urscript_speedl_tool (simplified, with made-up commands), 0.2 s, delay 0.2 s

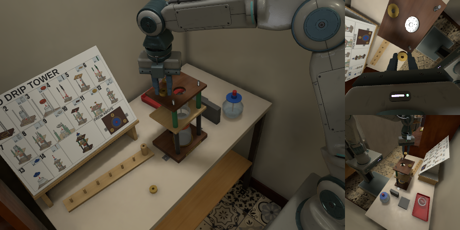R -62 517 625, 0 100 0, 99 0 -14, 26. Camera 844, -5 70 71, 100 7 0

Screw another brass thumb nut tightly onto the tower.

speedl(in_tool([0.093, 0.212, -0.004, 0.02, -0.03, -1.48]), a=5)
rq_move(253)
